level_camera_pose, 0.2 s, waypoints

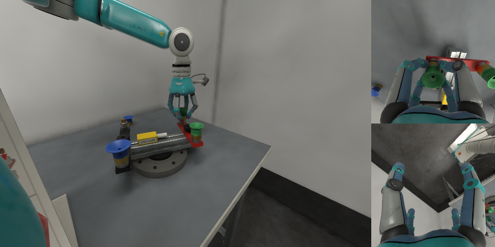R 507 -72 15, 0 100 0, -75 0 66, 126, tips 0 -73 123, 72 0 123, 0 72 123, -72 0 123. L -11 173 437, 1 100 0, 94 -1 -34, 27, tips 0 20 123, 20 0 123, 0 -21 123, -21 0 123. Base. Head 41 25. Camera 287, 0 43 90, 100 0 0
R627482254500600500425500566126t500500500i500500500m500500500r500500500 L497543359501600500594499466027t500500500i500500500m500500500r500500500 B500500500 E500500

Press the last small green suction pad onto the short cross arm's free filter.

L497543359501600500594499466024t500498499i498500500m500502499r501500499
